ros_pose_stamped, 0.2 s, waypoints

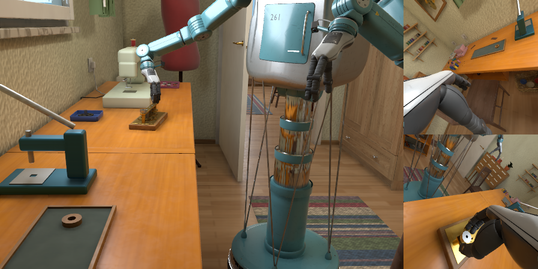R 254 -585 85, 1 1 -100, 35 94 1, 33, tips 15 23 124, 24 71 125, 7 70 125. L 407 319 269, 0 0 -100, -98 -20 0, 96, tips 15 12 123, 21 -106 124, 4 -106 125. Base. Camera 1171 758 413, -64 -71 -29, -75 66 2
right_pose: {position: {x: 0.2539, y: -0.5850, z: 0.0850}, orientation: {x: 0.180, y: 0.984, z: 0.004, w: 0.005}}
right_gripper: {position: 0.0329}
right_thumb: {thumb_x: 0.0148, thumb_y: 0.0226, thumb_z: 0.1242}
right_index: {index_x: 0.0238, index_y: 0.0707, index_z: 0.1254}
right_middle: {middle_x: 0.0068, middle_y: 0.0703, middle_z: 0.1251}
left_pose: {position: {x: 0.4071, y: 0.3185, z: 0.2693}, orientation: {x: -0.773, y: 0.634, z: -0.001, w: 0.000}}
left_gripper: {position: 0.0960}
left_thumb: {thumb_x: 0.0152, thumb_y: 0.0120, thumb_z: 0.1231}
left_index: {index_x: 0.0212, index_y: -0.1056, index_z: 0.1242}
left_middle: {middle_x: 0.0041, middle_y: -0.1062, middle_z: 0.1253}
base: {forward: 0.0000, left: 0.0000, turn_left: 0.000}

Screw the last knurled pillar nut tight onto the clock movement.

right_pose: {position: {x: 0.2519, y: -0.5875, z: 0.0848}, orientation: {x: 0.167, y: 0.986, z: -0.002, w: 0.000}}
right_gripper: {position: 0.0324}
right_thumb: {thumb_x: 0.0151, thumb_y: 0.0219, thumb_z: 0.1241}
right_index: {index_x: 0.0237, index_y: 0.0709, index_z: 0.1249}
right_middle: {middle_x: 0.0068, middle_y: 0.0702, middle_z: 0.1251}
left_pose: {position: {x: 0.4066, y: 0.3184, z: 0.2696}, orientation: {x: -0.769, y: 0.639, z: 0.000, w: 0.003}}
base: {forward: 0.0005, left: 0.0004, turn_left: 0.000}
